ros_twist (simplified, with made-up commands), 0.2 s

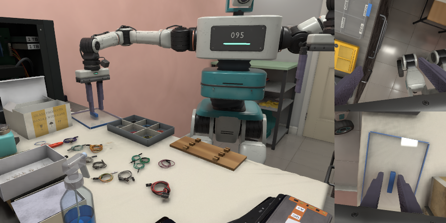R 279 -562 50, 0 0 -100, 86 -50 0, 32. L 314 265 181, 0 0 -100, 0 -100 0, 128. Camera 1098 -43 331, -92 -23 -31, -24 97 0

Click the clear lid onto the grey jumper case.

right_twist: {linear: {x: -0.025, y: -0.079, z: -0.001}, angular: {x: 0.00, y: -0.03, z: -0.15}}
right_gripper: {position: 0.032}
left_twist: {linear: {x: 0.000, y: 0.000, z: 0.000}, angular: {x: 0.00, y: 0.00, z: 0.00}}
left_gripper: {position: 0.128}
